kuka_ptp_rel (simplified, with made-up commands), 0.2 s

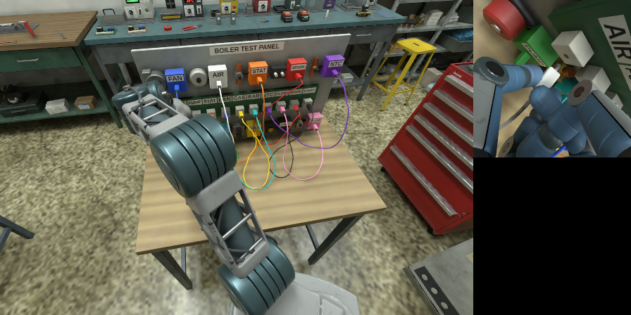R joints -69 19 25 85 36 39 84, 568 448 191, 59 0 -81, 36 -90 26, 0, tips 0 -26 158, -23 0 98, 0 -15 134, 0 0 150. Torso joints 589. Base. Head 9 50. Camera 17 175 697, 64 10 -76, 15 -99 0

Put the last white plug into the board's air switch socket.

PTP_REL {A1 0.79, A2 -0.56, A3 1.60, A4 -2.49, A5 0.40, A6 0.95, A7 -0.65}
